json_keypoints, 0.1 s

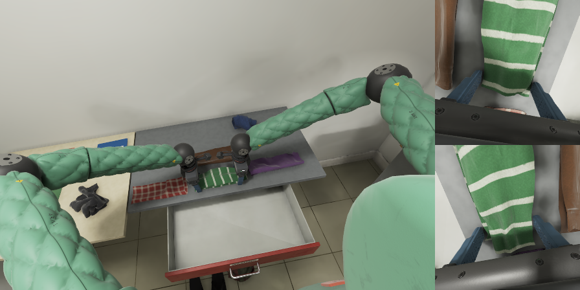R 686 -41 773, 1 8 -100, 99 -12 0, 85. L 709 143 774, -2 -13 -99, -99 13 0, 86. Base. Camera 145 148 1645, 64 -13 -75, -28 -96 -7
{"right": {"points": [684.4, -50.7, 892.6, 633.5, -35.0, 772.8, 738.1, -47.7, 773.1]}, "left": {"points": [710.9, 159.5, 893.4, 656.2, 150.1, 774.6, 761.0, 136.7, 774.4]}, "base": [0.0, 0.0, 0.000]}

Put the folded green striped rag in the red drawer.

{"right": {"points": [683.9, -50.1, 892.3, 638.1, -35.1, 772.5, 732.7, -46.5, 772.8]}, "left": {"points": [711.4, 159.5, 891.9, 661.6, 149.4, 773.2, 756.4, 137.2, 772.9]}}
